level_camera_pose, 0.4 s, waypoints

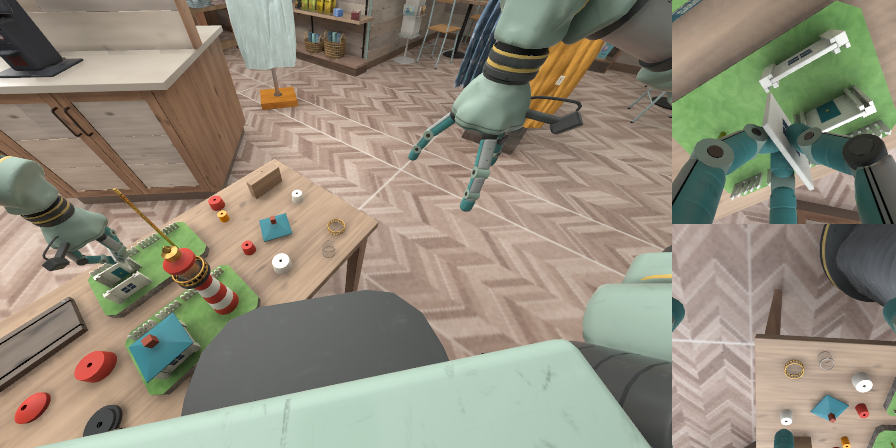R 217 257 324, 0 100 0, -92 0 -39, 142, tips 0 -82 147, 71 41 147, -71 41 147. L -528 475 273, 1 100 -1, -65 0 -76, 0, tips 0 10 146, 5 -4 146, -6 -4 145. Base. Camera 1339, 0 79 62, 100 0 0
R554564331500600500408500461142t500500500i500500500m500500500 L368619318501600499435500424000t500500500i500500500m500500500 B500500500

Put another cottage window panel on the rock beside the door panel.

L368621318497600498435497424019t500479487i477515480m524514481
